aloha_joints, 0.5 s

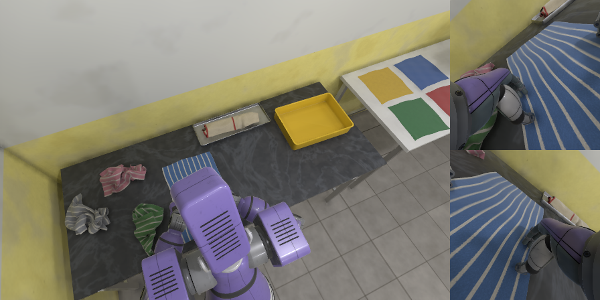R joints 20 32 -41 122 -2 -79 51, 371 -113 15, -1 0 -100, 100 -2 -1, 46, tips 15 16 124, 21 77 125, 4 77 125, -12 79 122. L joints 14 26 -32 122 -2 -77 40, 373 117 16, -1 0 -100, -100 2 1, 46, tips 15 -16 124, 21 -77 125, 4 -77 125, -13 -78 121. Torso joints 499. Base. Camera -34 36 1308, 45 -19 -87, -38 -92 0
[0.242, 0.446, -0.557, 2.137, -0.041, -1.337, 0.690, 0.48, 0.015, -0.016, 0.124, 0.021, -0.077, 0.125, 0.004, -0.077, 0.125, -0.013, -0.078, 0.121, 0.344, 0.550, -0.719, 2.138, -0.043, -1.371, 0.898, 0.48, 0.015, 0.016, 0.124, 0.021, 0.077, 0.125, 0.004, 0.077, 0.125, -0.012, 0.079, 0.122, 0.499, 0.000, 0.000, 0.000]

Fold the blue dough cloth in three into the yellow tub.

[0.241, 0.443, -0.559, 2.118, -0.046, -1.317, 0.692, 0.48, 0.015, -0.017, 0.124, 0.021, -0.077, 0.125, 0.004, -0.078, 0.126, -0.013, -0.078, 0.121, 0.340, 0.547, -0.721, 2.128, -0.048, -1.362, 0.899, 0.48, 0.015, 0.016, 0.124, 0.022, 0.077, 0.126, 0.004, 0.078, 0.125, -0.012, 0.078, 0.122, 0.499, 0.000, 0.000, 0.000]
